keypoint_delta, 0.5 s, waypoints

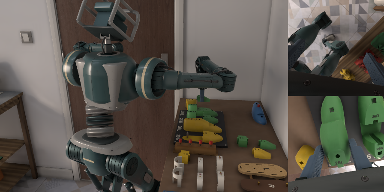R 302 602 1499, 0 100 0, -17 0 -99, 47. L -159 514 1513, 1 100 0, 97 -1 24, 110. Base. Camera 716, -1 36 93, 100 4 0

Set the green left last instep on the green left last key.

R497520502499501491502501511 L500500500 B500500500
